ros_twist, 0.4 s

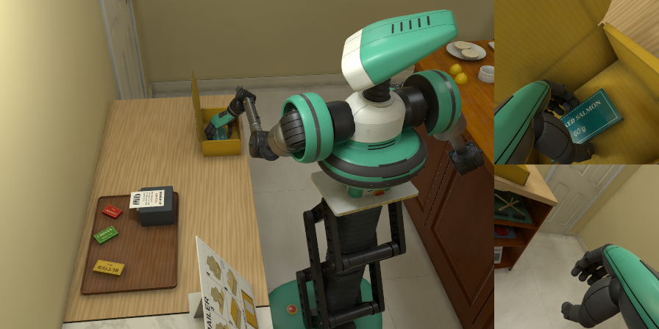R 411 -319 1023, 22 13 -97, 84 48 26, 42, tips 15 19 124, 21 75 126, 4 75 126, -13 75 122, -27 77 110. L 584 299 898, 0 0 -100, -24 -97 0, 60, tips 15 -12 124, 21 -87 126, 4 -86 125, -13 -87 121, -27 -85 109. Base. Camera -939 700 2126, 71 -24 -66, -32 -95 0

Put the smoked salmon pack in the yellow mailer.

right_twist: {linear: {x: 0.000, y: 0.000, z: 0.000}, angular: {x: 0.00, y: 0.00, z: 0.00}}
right_gripper: {position: 0.041}
right_thumb: {thumb_x: 0.000, thumb_y: 0.000, thumb_z: 0.000}
right_index: {index_x: 0.000, index_y: 0.000, index_z: 0.000}
right_middle: {middle_x: 0.000, middle_y: 0.000, middle_z: 0.000}
right_ring: {ring_x: 0.000, ring_y: 0.000, ring_z: 0.000}
right_little: {little_x: 0.000, little_y: 0.000, little_z: 0.000}
left_twist: {linear: {x: 0.000, y: -0.001, z: 0.007}, angular: {x: 0.00, y: 0.00, z: 0.00}}
left_gripper: {position: 0.075}
left_thumb: {thumb_x: 0.000, thumb_y: 0.007, thumb_z: 0.000}
left_index: {index_x: 0.000, index_y: 0.005, index_z: 0.000}
left_middle: {middle_x: 0.000, middle_y: -0.016, middle_z: 0.000}
left_ring: {ring_x: 0.002, ring_y: 0.001, ring_z: 0.000}
left_little: {little_x: 0.000, little_y: -0.008, little_z: -0.003}
cmd_vel: {linear: {x: 0.000, y: 0.000}, angular: {z: 0.000}}
